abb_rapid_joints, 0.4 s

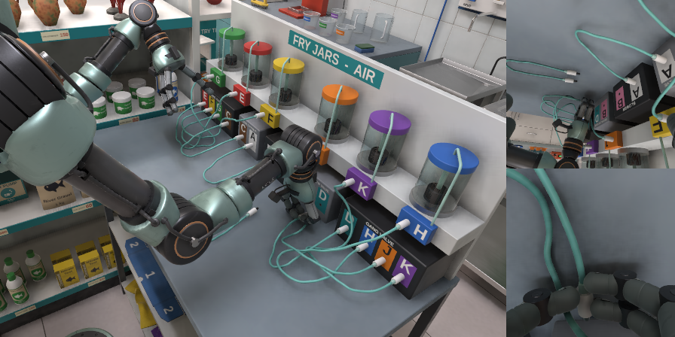R joints 26 11 76 9 -92 -79, 597 -327 870, 19 -3 -98, 24 97 1, 5, tips 0 -17 131, 12 3 132, -12 7 133. L joints 32 -8 95 37 -113 -149, 558 38 1069, 9 -66 -75, 99 14 0, 126, tips 0 75 146, 12 -74 146, -12 -74 147. Torso joints 779. Base. Camera -28 -668 1516, 63 51 -59, 67 -74 7
T_ROB_R: MoveAbsJ [26.4,11.1,76.3,8.8,-91.8,-78.9], vmax, fine, tool0;
T_ROB_R: g_MoveTo 4.8;
T_ROB_R: Set_thumb [0.0,-16.9,131.1];
T_ROB_R: Set_index [11.5,3.2,132.1];
T_ROB_R: Set_middle [-11.5,6.7,132.9];
T_ROB_L: MoveAbsJ [32.4,-8.1,95.3,37.1,-113.0,-148.8], vmax, fine, tool0;
T_ROB_L: g_MoveTo 126.1;
T_ROB_L: Set_thumb [0.0,75.3,145.5];
T_ROB_L: Set_index [11.5,-73.8,146.5];
T_ROB_L: Set_middle [-11.5,-73.7,146.9];
Set_torso [779.4];
Set_base [0.0,0.0,0.0];

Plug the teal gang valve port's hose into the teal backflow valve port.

T_ROB_R: MoveAbsJ [25.8,11.0,75.6,8.9,-90.7,-78.7], vmax, fine, tool0;
T_ROB_R: g_MoveTo 0.0;
T_ROB_R: Set_thumb [0.0,-0.9,121.1];
T_ROB_R: Set_index [11.5,-5.8,124.1];
T_ROB_R: Set_middle [-11.5,-5.2,123.9];
T_ROB_L: MoveAbsJ [32.4,-8.1,95.2,37.1,-113.0,-148.8], vmax, fine, tool0;
T_ROB_L: g_MoveTo 125.9;
T_ROB_L: Set_thumb [0.0,75.6,145.8];
T_ROB_L: Set_index [11.5,-74.4,146.8];
T_ROB_L: Set_middle [-11.5,-74.0,146.8];
